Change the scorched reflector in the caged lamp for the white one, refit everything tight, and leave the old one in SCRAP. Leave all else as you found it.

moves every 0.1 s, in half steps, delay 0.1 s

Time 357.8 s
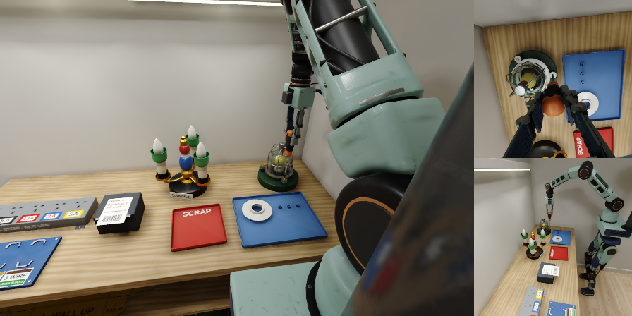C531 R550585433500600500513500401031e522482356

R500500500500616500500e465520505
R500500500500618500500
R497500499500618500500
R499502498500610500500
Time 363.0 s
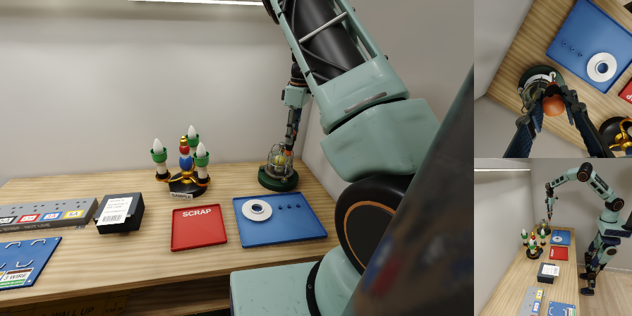C531 R550585433500600500439500421031e517485357

R500500500500568500500
R500500500500524500500
hold
hold
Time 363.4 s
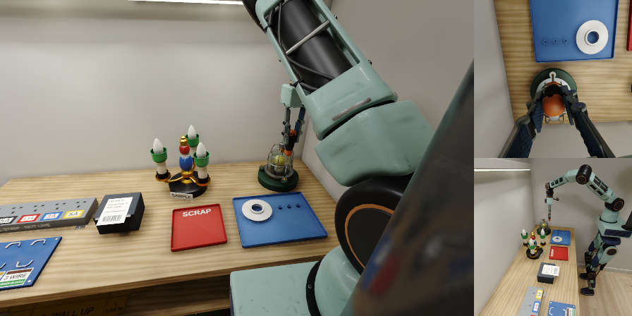C531 R549585433500600500407500462031e514488357

R502510499
R502520499500492500500
R502514499500450500500
R500510500500406500500
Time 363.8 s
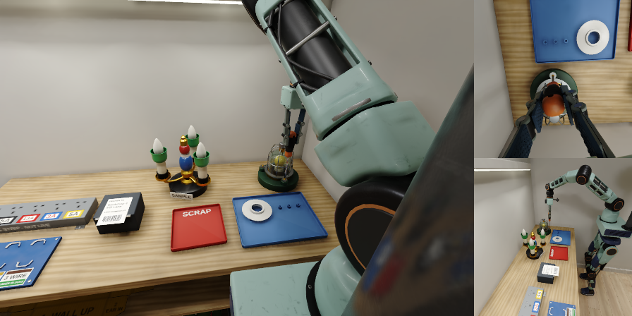C531 R549586433500600500408500460031e514488357

R501510502500384500500
R501510502500380500500
R501510502500380500500e526488499
R501510502500380500500
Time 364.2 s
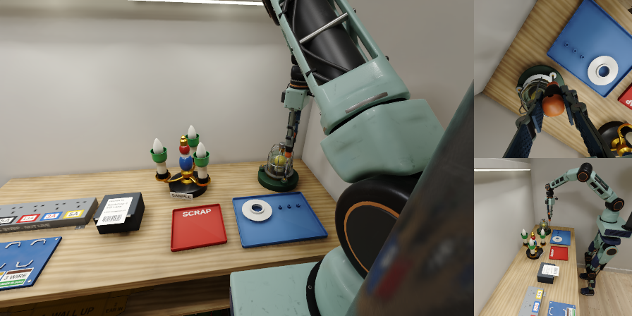C531 R550586433500600500474500403031e521483357

R501510502500382500500
R501510502500382500500
R501510502500380500500
R501510502500380500500
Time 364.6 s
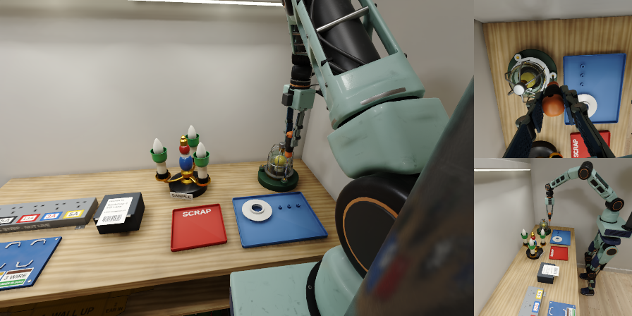C531 R550586433500600500549500413031e526481356

R501508502500380500500
R501508502500380500500
R499508503500380500500
R499508503500380500500
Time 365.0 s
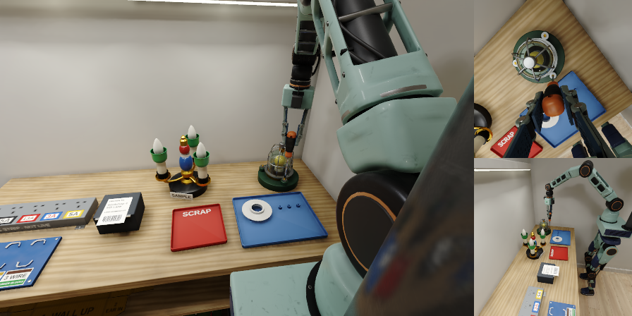C531 R549586433500600500600500494031e535478356

R498508501500380500500e526496499
R500508500501380502500e527496497
R500508500501380502500
R498508501500380500500
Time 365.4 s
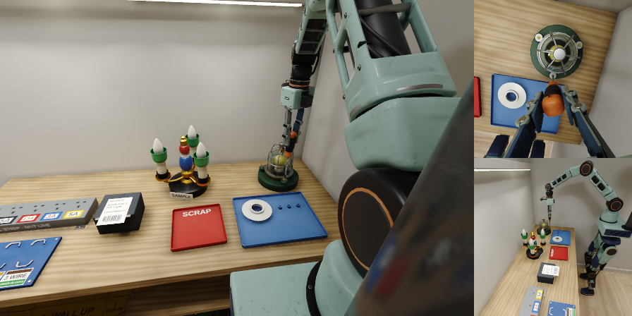C531 R549586433500600500574500567031e539478355

R498508501500378500500
R500508500500380500500
R502508499501380502500
R502506499501388502500
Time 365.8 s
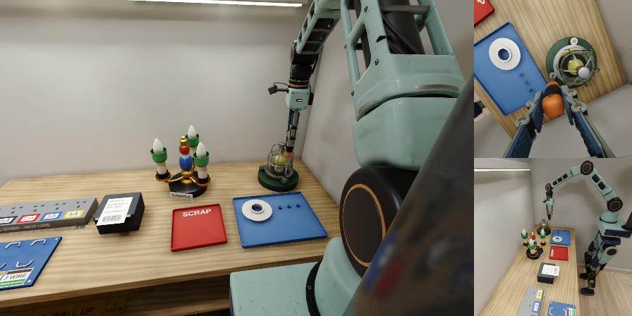C531 R549586433501600500495500600031e546477355

R500498500500430500500
R500490500500482500500
R500488500500544500500
R500492500501592502500
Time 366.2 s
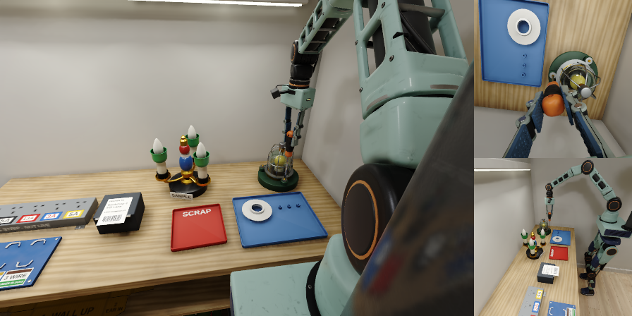C531 R549586433500600500447500585031e551477354

R499498503500614500500
R499500503500616500500
R501500502500618500500
R502498499500618500500e463500501
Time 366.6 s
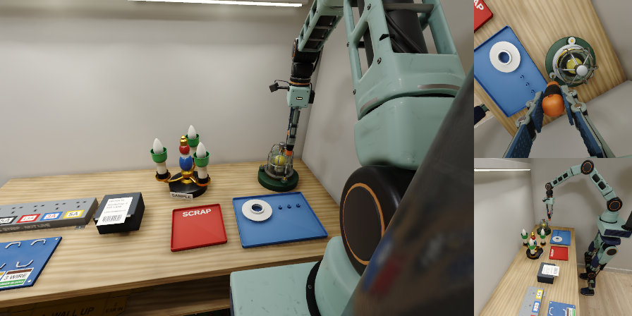C531 R549585433500600500533500595031e544476354

R500500500500618500500
R500500500500616500500
R503500501500618500500
R502500499500618500500
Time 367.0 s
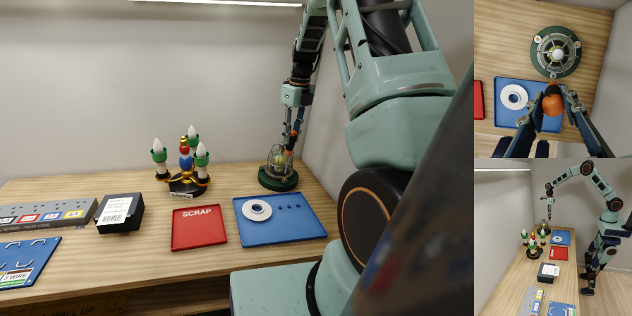C531 R549585434500600500590500545031e538477354

R500500500500616500500
R500500500500616500500
R502500499500618500500
R501500497500616500500e464512503
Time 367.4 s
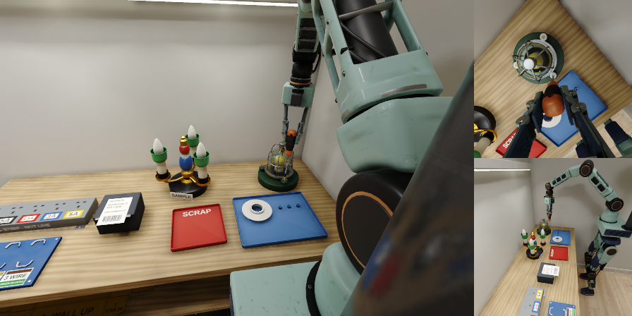C531 R549585434500600500591500458031e532478355

R501500497500618500500
R499500498500620500500
R499500498500618500500
R499500498500616500500
